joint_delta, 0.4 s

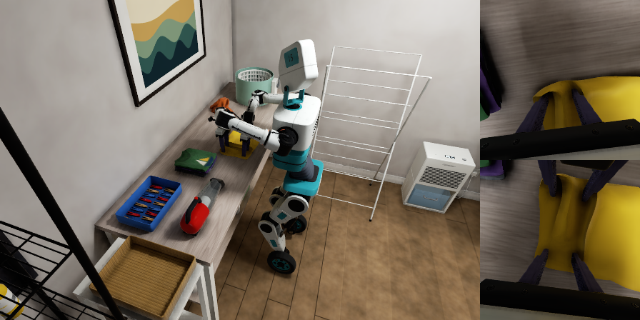R joints 81 13 -87 115 78 -96 99, 331 5 15, 7 -1 -100, 3 -100 1, 55. L joints 107 6 -120 80 -62 67 64, 471 10 15, -6 -2 -100, 3 -100 2, 56. Torso joints 336. Base. Camera -175 1373 1111, 29 -73 -62, -93 -37 0

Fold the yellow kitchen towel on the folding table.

R512498514502517488503501 L513508508505508514496501 B500500500
